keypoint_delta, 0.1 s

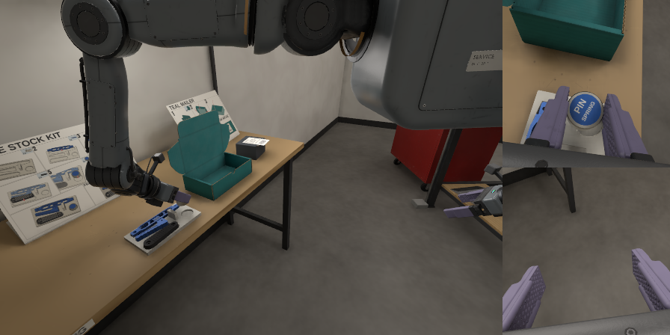R 650 499 636, -35 67 65, 81 -13 57, 94. L -248 436 653, 38 68 62, 85 1 -53, 37. Base. Camera 509, -2 46 89, 100 4 0

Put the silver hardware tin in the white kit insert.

R500500500 L508518493494499503512499494 B500500500
